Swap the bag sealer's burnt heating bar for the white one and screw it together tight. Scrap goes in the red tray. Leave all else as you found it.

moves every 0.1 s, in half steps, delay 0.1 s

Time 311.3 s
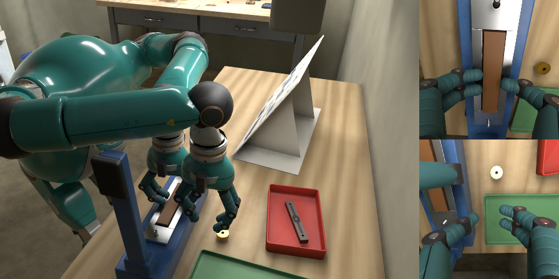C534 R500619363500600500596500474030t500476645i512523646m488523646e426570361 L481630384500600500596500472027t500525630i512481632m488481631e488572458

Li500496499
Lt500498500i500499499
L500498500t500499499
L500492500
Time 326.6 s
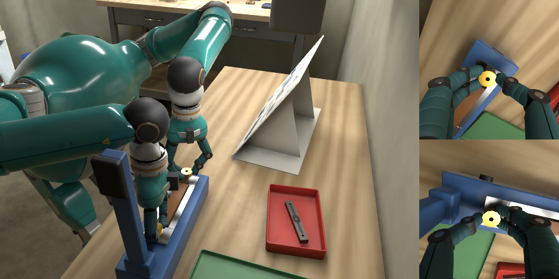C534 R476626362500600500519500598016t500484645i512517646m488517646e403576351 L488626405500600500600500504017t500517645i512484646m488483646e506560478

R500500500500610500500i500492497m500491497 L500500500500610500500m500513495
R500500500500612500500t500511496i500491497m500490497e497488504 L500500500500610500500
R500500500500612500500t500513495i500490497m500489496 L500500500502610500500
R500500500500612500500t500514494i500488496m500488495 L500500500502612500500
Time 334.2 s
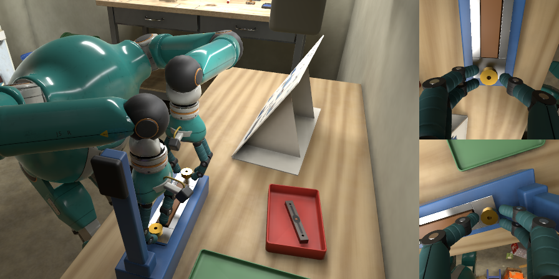C534 R476624363500600500468500405030t500476645i512523647m488523647e402570353 L487625405500600500400500509030t500524646i512477647m488477647e511575476

R498500500500390500500 L500498500498390500500
R498500502500390500500e496502499 L500500500498390500500
R500500500500390500500 L500500500500390500500
R500498500500388500500 L500500500500388500500
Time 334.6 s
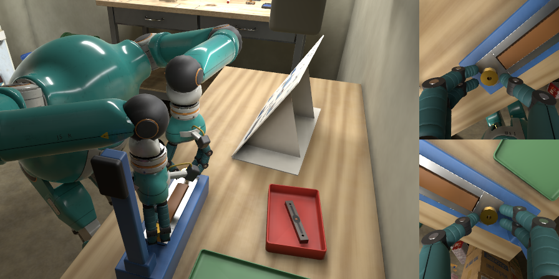C534 R475625363500600500540500408030t500476645i512523647m488523647e402571352 L488625405500600500420500441030t500524646i512477647m488477647e511572476

R500502500500388500500 L500500498500388500500e493482503
R500502498500390500500 L500500498498390500500
R498500498500390500500e500506498 L502500500500390498500
R500498500500390500500t500499500 L502500500500390500500
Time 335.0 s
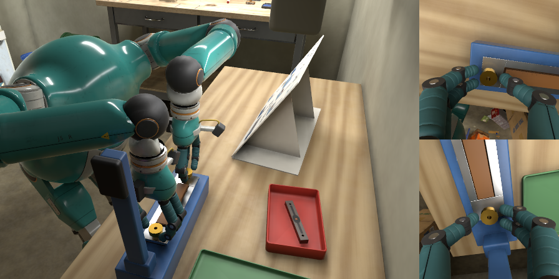C534 R475625362500600500598500478030t500476645i512523647m488523647e402573352 L488625405500600500501500400030t500524646i512477647m488477647e509568477

R500500500502390500500e500500500 L500498500498390500500
R500502500502390500500 L500500500500390500500
R500500500500388498500 L500500502500388500500e489478502
R500500498500388500500 L500500500500388500500
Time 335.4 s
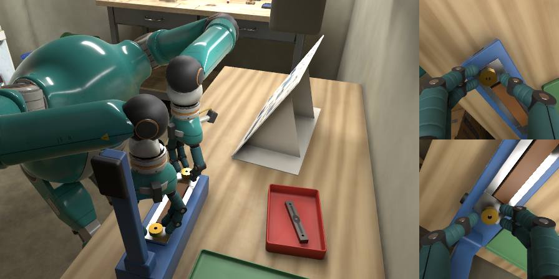C534 R475625362500600500581500558031t500475645i512523647m488523647e402574351 L488625405500600500575500434030t500524646i512477647m488477647e507564477

R500500498500390500500 L502498500500390500500
R502500500500390500500e502506498 L500500500500390500500
R500500500500390500500t500504500i500495500m500495500 L500500502500390500500t500495500i500505500m500505500
R500502500500390500500 L498502502500390500500e483472505
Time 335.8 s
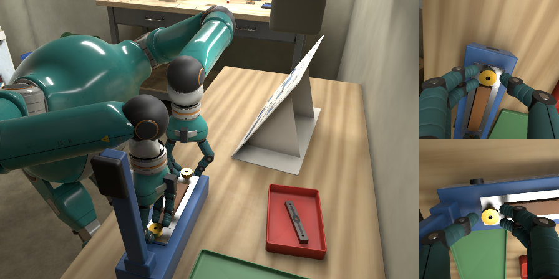C534 R476624362500600500511500599031t500475645i512523647m488523647e403576351 L488625405500600500599500512030t500524646i512477647m488477647e505559478

R502504500500400500500i500495500m500495500 L500502502500402498500t500495500i500505500m500505500
R502502500500440500500t500504501i500495500m500495500e502500500 L500500500500442498500t500495500i500505500m500505500
R500500500500492498500t500504501m500496500 L500500500500492500500t500498499i500501499m500502499
R500498500500548498500t500504500i500499500m500499500 L500500500500548500500t500492497i500505498m500506498
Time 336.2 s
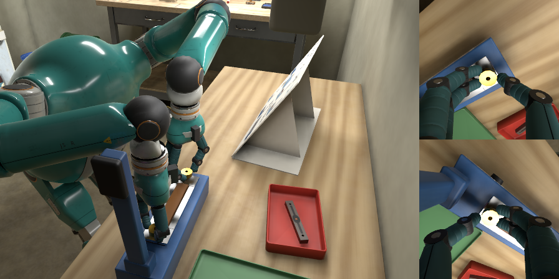C534 R476625362500600500456500590021t500480646i512518647m488518647e403577351 L488626405500600500578500563020t500519646i512482647m488482647e502556478

R498500500500590500500t500505498i500495498m500495498 L500500500500590500500t500486494i500509496m500510496
R500500500500608502500t500511495i500491496m500490496e502492502 L500500498500608502500t500484494i500510497m500511496
R500500500500610502500t500513494i500489496m500487495 L500500498500610502500t500484494i500510497m500512496
R500498500500610500500t500513494i500489496 L500500498500610500500i500510497
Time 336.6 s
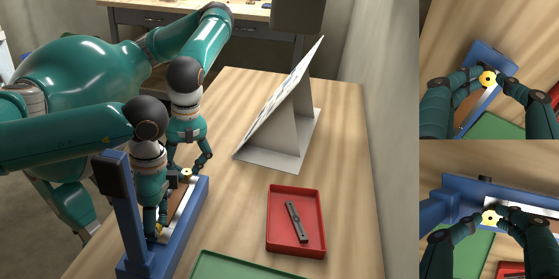C534 R476625362500600500520500598017t500482645i512516646m488517646e403576351 L488626405500600500600500502017t500518645i512484646m488483646e506561478

R500498500500612500500t500514494i500488496m500487496e495488503 L498500500500612500500
R500498500500610500500 L498500500502610500500
R500498500498612500500 L498500500500610500500
R500498500500612500500 L498500500500610500500
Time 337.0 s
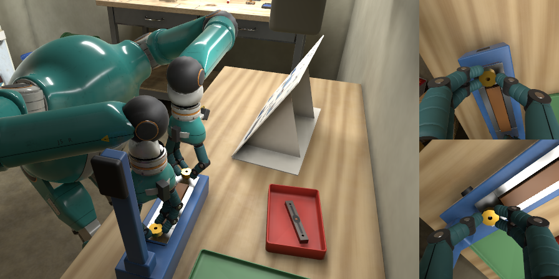C534 R475625363500600500586500550016t500483645i512515646m488515646e402574351 L488626405500600500568500427017t500517645i512484646m488483646e508566477

R500498500500610500500e499488504 L500500502500610500500
R500498500500612500500 L500500502502612500500
R500498500500610500500 L500500502502610500500e504512499
R500498498500612500500 L500500502500612500500
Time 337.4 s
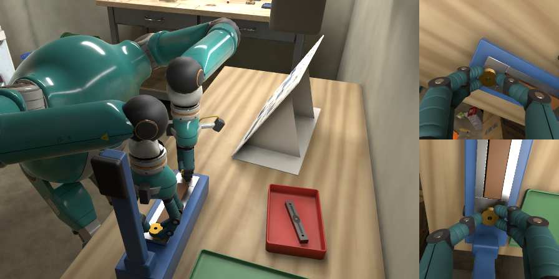C534 R475625363500600500595500469016t500482645i512515646m488515646e402572352 L488626405500600500492500400017t500518645i512484646m488483646e510570476

R500498498500612502500 L500500502500612500500
R500498500500612502500 L502500502500610500500
R500498500500612500500e499490504 L502500502500610500500
R500498498498610500500 L501500504502610498500
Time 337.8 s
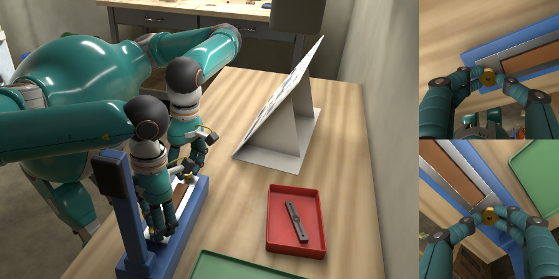C534 R475625363500600500550500413016t500482645i512515646m488515646e402572352 L487626405500600500427499431017t500518645i512484646m488483646e511572476

R500498498500610500500 L501500504502612498500
R500498498500610500500 L504500503502610500500e504510501
R500498500500610500500 L504500503500610500500
R502498500500610500500e501488504 L504500503500610500500
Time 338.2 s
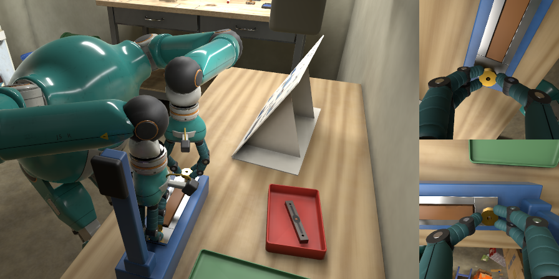C534 R476625363500600500460500408016t500482645i512514646m488515646e402570353 L487626405500600500402500519017t500518645i512484646m488483646e512576476

R502498498500600500500t500511496i500493498m500492497 L504500503502600500500t500489496i500506498m500508497
R502496498500560500500t500503499i500498499m500498499 L504500501500558500500t500497499i500502499m500503499
R500496500500508500500t500499500i500501500m500501500 L504498501500508500500t500501500i500499500m500499500
R500496500500452500500t500498500i500502500m500502500 L504498501500452498500t500502500i500498500m500498500
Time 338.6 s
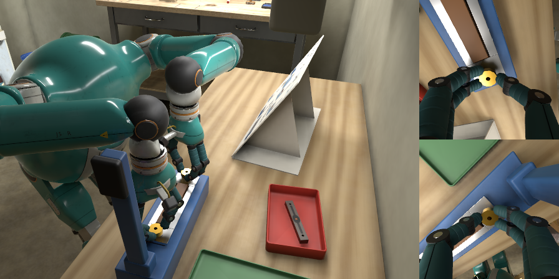C534 R476625363500600500417500445017t500481645i512515646m488516647e402569353 L487626405499600499427500568018t500519646i512484646m488483646e512578476

R500496500500410500500t500497500i500503500m500503500e498500500 L502498500500410498500t500503500i500497500m500496500
R500498500500394500500t500496500i500505500m500505500 L500498500500392500500t500504500i500495500m500495500
R500500502500390500500t500495500i500506500m500506500 L500500500500388500500t500504499i500494500
R498502500500390500500t500497500i500505500 L500500498498390500500i500496500m500497500e495480503
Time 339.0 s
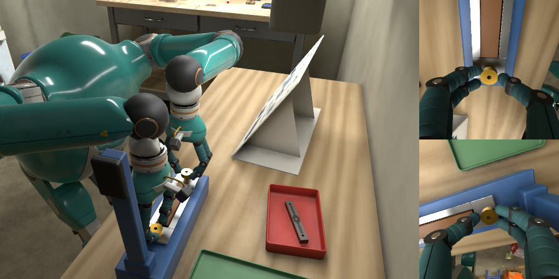C534 R476624363500600500459500409024t500478646i512518647m488519647e402569353 L487625405500600500402500519025t500522646i512481646m488479646e512576476

R498500500500388500500t500499500 L500500498498390500500t500501500
R500500500500390500500i500502500m500501500e500504498 L500500500500390500500
R500500500500390500500 L500500500500390500500
R500502500500390500500 L500500498500390498500
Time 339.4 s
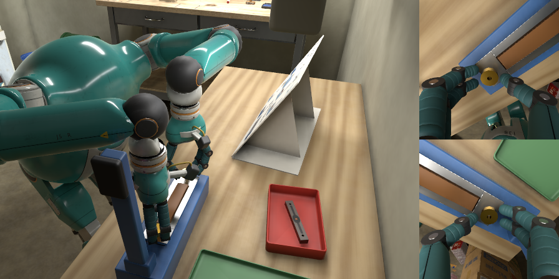C534 R476624363500600500549500413031t500475646i512523647m488524647e402572352 L488625405500600500427500432031t500525645i512477646m488477646e511571476

R498502500500390500500e500506498 L500500498500390498500
R498500500500388500500 L500498500498388500500i500500501
R500498500500388500500 L502500500498388500500
R500500498500390500500e500502500 L502500500500390500500
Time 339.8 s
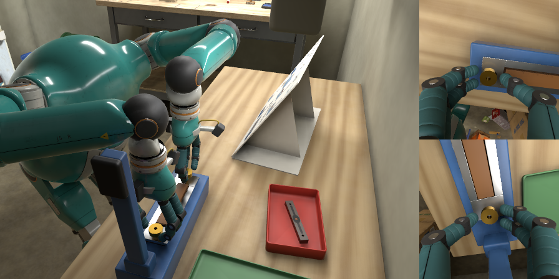C534 R475624363500600500598500479031t500475646i512523647m488524647e402574352 L488625405500600500502500400031t500525646i512477646m488477646e509568477

R500502498500390500500 L500498500500390500500e489478502
R500500500500388500500 L500500500498388500500
R500500500500390500500 L500498500498390500500
R500500498500390500500 L502500502500390500500
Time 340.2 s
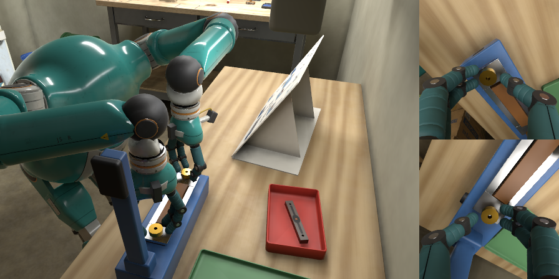C534 R475624362500600500581500558031t500475646i512523647m488524647e402575351 L488625405500600500575500434031t500525646i512477647m488477646e508564478

R500500498500390500500 L500500500500390500500
R502500500500388500500e500500500 L500500500500390500500
R502500500500390500500t500505500i500495500m500494500 L500500502500390500500t500495500i500506500m500505500e485474503
R502502500500390500500 L500502502500390500500
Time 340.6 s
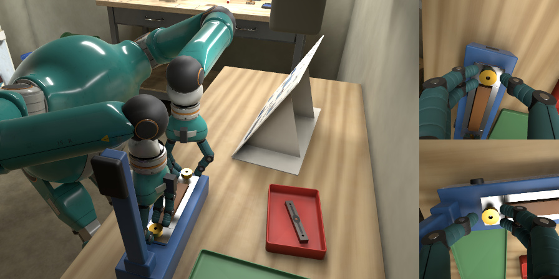C534 R476625362500600500521500598031t500475646i512523647m488524647e403576351 L488625405500600500600500501031t500525646i512477647m488477646e506561478

R500504500500400500500t500505500i500495500 L498502502500400500500t500495500i500506500
R500504500500440500500t500505500i500495500m500495500 L500502500500440500500t500495500i500505500m500505500
R500500500500480500500t500502499i500498499m500498499 L500502500500480500500t500497499i500503499m500502500
R500500500t500507497i500495498m500494498 Lt500492497i500507497m500505498
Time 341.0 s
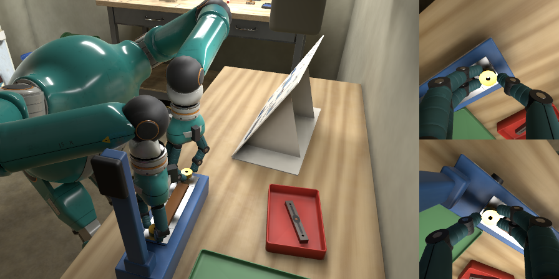C534 R476625362500600500455500589020t500481646i512519647m488518647e403577351 L488626405500600500577500564020t500519646i512483647m488482647e503557478

Rt500512495i500490496m500490496 Lt500487494i500511495m500509496
R500500500500510500500t500515494i500489496m500488496 L500500500500512500500t500486494m500509496
R498498500500552500500i500488496m500488496 L500500498500552500500t500485494i500512496m500510497
R498498500500592500500e500492502 L500500498500590500500
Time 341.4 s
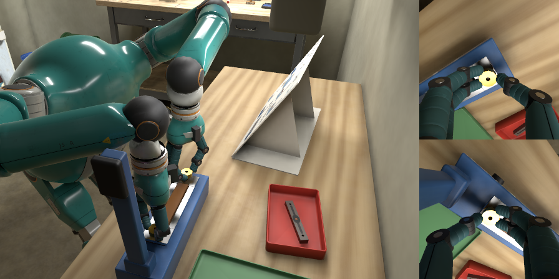C534 R476625362500600500462500593017t500483645i512517646m488516646e403577351 L488626405500600500582500557018t500518645i512484646m488483646e504558478

R500498500500608500500 L500500498500606500500
R500498500500610500500 L500500500500610500500t500484494i500513496
R500498500500610500500e495488503 L500500500500610500500
R500498500500612500500 L500500500500612500500
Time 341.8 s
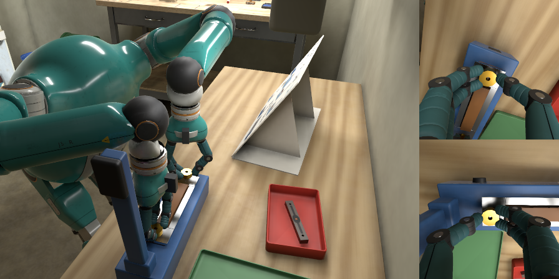C534 R475625362500600500530500595016t500483645i512517646m488516646e403576351 L488626405500600500600500492017t500518645i512484646m488484646e506561478

R500498500500612500500 L500500500502612500500i500513495m500510496
R500498500500612500500 L500500500502612500500e505514495
R500498500500610500500 L498500500500610500500
R500498500500610500500 L500500500500610500500
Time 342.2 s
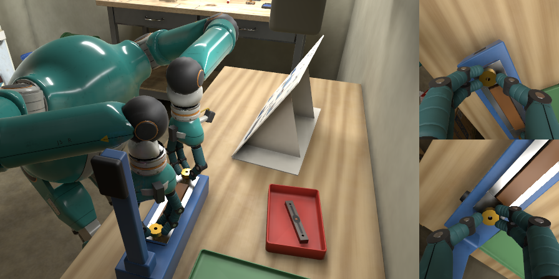C534 R475625363500600500595500531016t500482645i512517646m488515646e402574351 L488626405500600500552500414017t500518645i512484647m488484646e509567477

R500498500500610500500e501488504 L500500502500610500500
R502498500500612500500 L500500502500610500500
R502498500500612500500 L500500502502610500500
R502498498500612500500 L500500502502612500500
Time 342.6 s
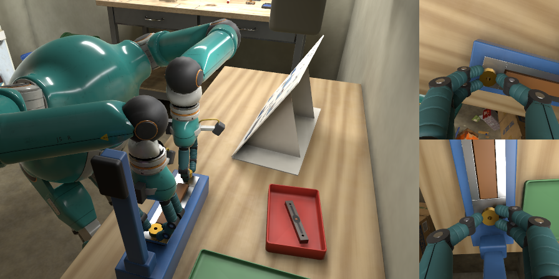C534 R475625363500600500587500450016t500482645i512516646m488515646e402572352 L487626405500600500472500404017t500518645i512484646m488484646e510571476

R500498498500610500500e499488504 L502500502500612500500
R500498498500610500500 L502500502500610500500
R502498498500612500500 L502500502502610500500
R502498498500612502500 L502500502502610500500e502510498
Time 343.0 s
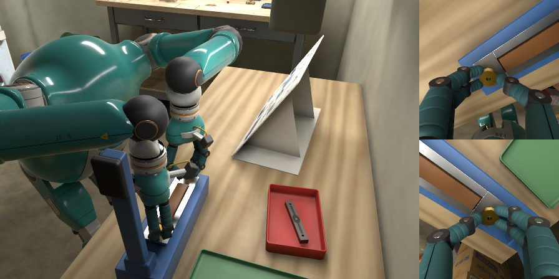C534 R475625363500600500521500402016t500482645i512516646m488515646e402571353 L487626405500600499410500457017t500518645i512484646m488484646e511575476

R500498498500612502500 L504500503500612500500
R500498498498610500500 L504500503500612500500
R500498498498610500500e499488504 L504500503502610500500
R500498498500600500500t500511496i500494498m500493497 L504500501502598500500t500489496i500509497m500506498
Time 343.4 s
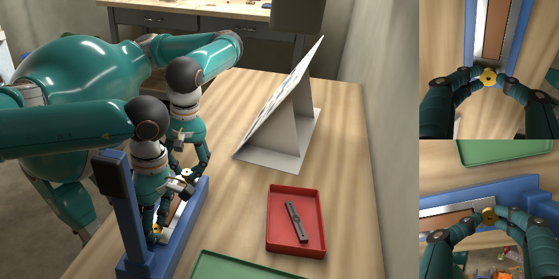C534 R476625363500600500442500419016t500482645i512516646m488515646e402569353 L487626405499600500408500539017t500518645i512484647m488485646e512577476

R500496498500558500500t500503499i500498499m500498499 L504498501500558498500t500497499i500503499m500502499
R500496498500508500500t500499500i500501500m500501500 L502498500500508498500t500501500i500499500m500499500
R500496500500452500500t500498500i500502500m500502500 L502496500500452500500t500502500i500498500m500498500
R500496500500412500500t500497500i500503500m500503500 L502496500498410500500t500503500i500497500m500496500
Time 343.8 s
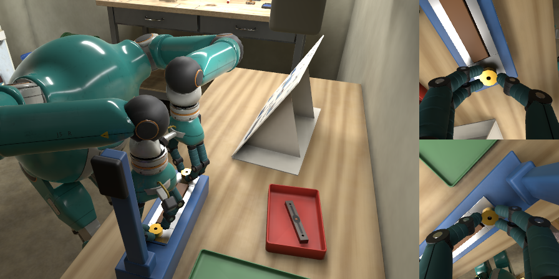C534 R476625363500600500421500438019t500480645i512517646m488517646e402569353 L487626405500600500422500563020t500520646i512483647m488483646e512577475

R500498500500394500500t500496500i500504500m500504500e500502500 L500498500498392500500t500504500i500495500m500495500e497482504
R498500500500390500500 L498500498500390500500i500495500
R498500502500388500500i500503500m500504500 L498500498500390500500m500496501
R498500500500390500500i500502500 L498500498500390500500
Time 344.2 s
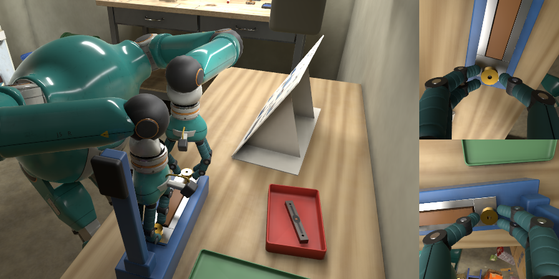C534 R476624363500600500489500401027t500476645i512521646m488520647e402571353 L487625405500600500401500488029t500524646i512478647m488479646e511574476

R500500500500390500500i500502500e500504498 L500500500500390500500
R500500500500390500500 L500500500498390498500
R500500500500390500500t500499500m500501500 L502500500498390498500
R498502500500390500500e500506498 L502500500500390500500e493480503
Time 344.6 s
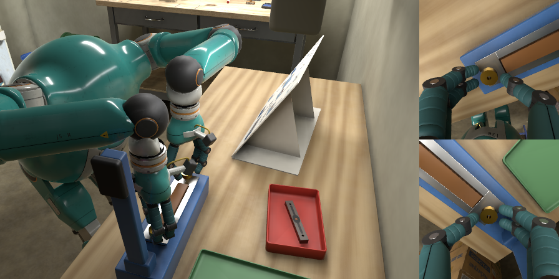C534 R475624363500600500566500425029t500476645i512523646m488523647e402572352 L487625405501600500442500419031t500525646i512477647m488477647e510571476

R498502500500388500500 L500500498500388500500
R500500500500390500500 L500498500498390500500
R500500498500390500500e504506499 L500500500498390500500
R500500498500388500500 L502498500500388500500
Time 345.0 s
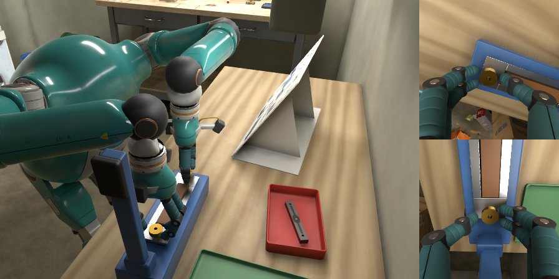C534 R475625363500600500600500499031t500475645i512523646m488523647e402574352 L488625405500600500522500402031t500525646i512477647m488477647e509567477

R500498500500388500500 L502500500500388500500
R500500500500390500500e502500500 L500500500500390500500
R500500498500390500500 L500500500500390500500e487474503
R500500498500388500500 L500500502500388500500
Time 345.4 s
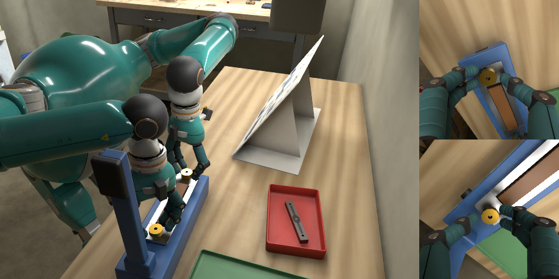C534 R475625362500600500575500566031t500475645i512523646m488523647e402575351 L488625405500600500582500442031t500525646i512477647m488477647e508565477

R500502500500388500500 L500498502498388500500
R502502500500390500500t500505500i500496500m500495500 L500500500500390500500t500494500i500505500m500505500
R502502500500390500500 L500502500500390500500
R502504500500400500500m500495500e502502500 L498504500500402500500t500494500i500505500m500505500
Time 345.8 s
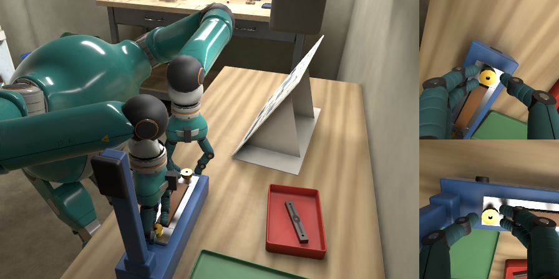C534 R476625362500600500491500600027t500477645i512521646m488522647e403577351 L488625405500600500595500532026t500522646i512479647m488479647e504558478

R500504500500440500500t500505500i500496500m500495500 L500504502500442500500m500502500
R500500500500492500500t500504500i500496500m500496500 L500502502500492500500t500495498i500504499m500503499
R500500500500550500500t500500501m500499500 L500500500500548500500t500489495i500508497m500508497
R498500500500590500500t500506498i500497499m500495498 L500500498500590500500t500484493i500512495m500512495
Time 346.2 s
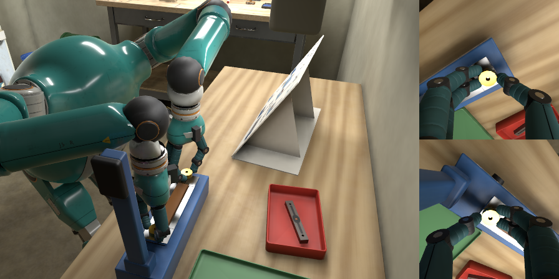C534 R476625362500600500458500591020t500481646i512519646m488518647e403577351 L488626405500600500579500562020t500519646i512482647m488482647e504557478

R498500500500608500500t500512495i500493497m500490496 L500500498500608500500
R500500500500610500500t500517492i500490496m500486494e498492502 L500498498500610500500t500485494m500511496
R500500500500610500500t500515493m500487495 L500498500500610500500i500510497
R500498502500612500500t500515494i500490497m500487496 L498498500500612500500
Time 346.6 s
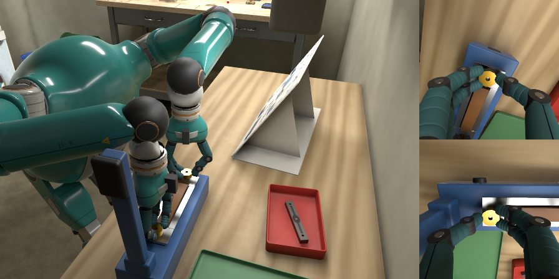C534 R475625362500600500540500592016t500483645i512516646m488517646e403576351 L488626405500600500598500482016t500517645i512484646m488484646e507563478

R500498502500612500500e499490504 L498498500502612500500e505514495
R500498500500610500500 L498498500502610500500
R500498500500610500500 L500498500500610500500
R502498500500612500500e500494502 L500500502500612500500
